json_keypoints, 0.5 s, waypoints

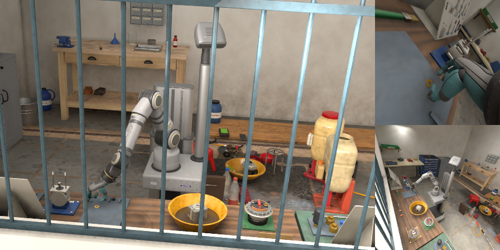R 430 -251 830, 0 0 -100, 22 -98 0, 16, tips 14 19 91, 14 60 92, 5 37 62. Base. Camera 1966 224 1796, -93 -6 -35, -9 99 5
{"arm": {"points": [429.7, -251.8, 950.4, 426.3, -233.6, 830.5, 434.1, -269.0, 830.4], "thumb": [13.7, 19.3, 90.7], "index": [14.0, 59.8, 91.8], "middle": [5.4, 36.6, 62.2]}, "base": [0.0, 0.0, 0.000]}

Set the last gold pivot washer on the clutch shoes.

{"arm": {"points": [428.6, -251.7, 925.4, 425.2, -233.4, 805.5, 433.2, -269.3, 805.4], "thumb": [13.7, 19.4, 90.7], "index": [13.8, 60.2, 91.7], "middle": [5.4, 36.8, 61.8]}, "base": [0.2, 0.2, 0.000]}
